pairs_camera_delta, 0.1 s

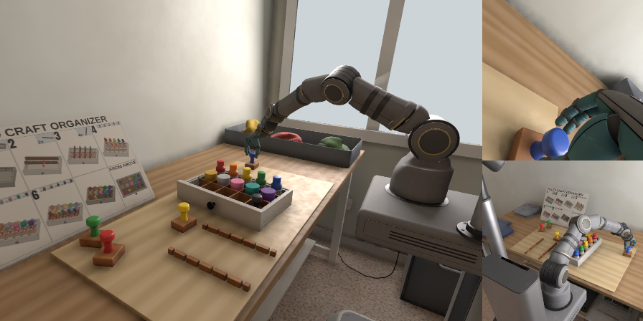R 47 -27 1180, -4 95 32, -62 -27 73, 40, tips 13 13 104, 18 66 105, 3 65 105. Base. Camera 421, 4 -95 -32

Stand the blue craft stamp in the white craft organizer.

position x=+0 y=+0 z=+0 grip=-15 thumb thumb_x=+0 thumb_y=+8 thumb_z=+0 index index_x=+0 index_y=-8 index_z=+0 middle middle_x=+0 middle_y=-7 middle_z=+1
